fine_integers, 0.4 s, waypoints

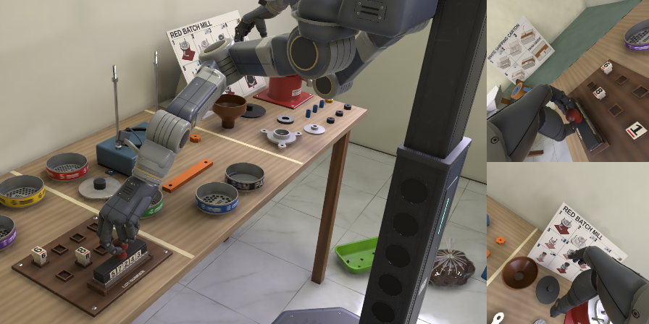R 553 -248 251, 0 0 -100, 100 0 0, 96, tips 15 -12 123, 21 106 124, 4 106 125, -13 107 122, -28 104 102. L 283 549 85, 0 0 -100, -3 -100 0, 22, tips 14 -27 124, 25 -66 126, 6 -62 124, -10 -43 56, -22 -42 51. Base. Camera -370 1111 742, 49 -73 -48, -81 -59 7
55273,-24823,25139,-22197,-22200,11,9600,1494,-1202,12307,2112,10563,12424,394,10632,12533,-1255,10667,12163,-2816,10435,10223,28281,54892,8538,-31363,500,12,2200,1405,-2732,12420,2460,-6640,12596,586,-6224,12438,-995,-4283,5564,-2191,-4201,5098,0,0,0

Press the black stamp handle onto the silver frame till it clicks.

55261,-24850,25128,-22201,-22203,-5,9600,1492,-1200,12307,2113,10562,12425,393,10631,12533,-1256,10666,12164,-2816,10434,10224,28284,54864,8309,-31347,509,12,3615,1435,-1838,12422,2471,-7612,12555,584,-7318,12444,-1000,-4189,5747,-2121,-4103,5200,-2,-7,0
